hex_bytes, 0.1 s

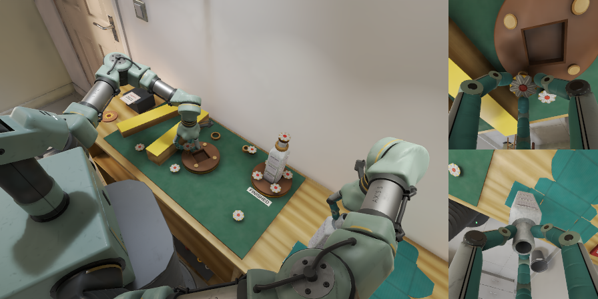R 323 581 284, 0 100 0, 74 0 -67, 23, tips 0 -19 146, 16 11 146, -17 11 146. L -124 808 727, -10 99 9, 76 14 -63, 37, tips 0 26 146, 23 -13 147, -24 -13 146. Base. Camera 898, 3 75 66, 100 -4 0

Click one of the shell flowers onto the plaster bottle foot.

800800800800800800F198008008008008008008008008008067FD804800800800D7D800800800800800800800800800800800800
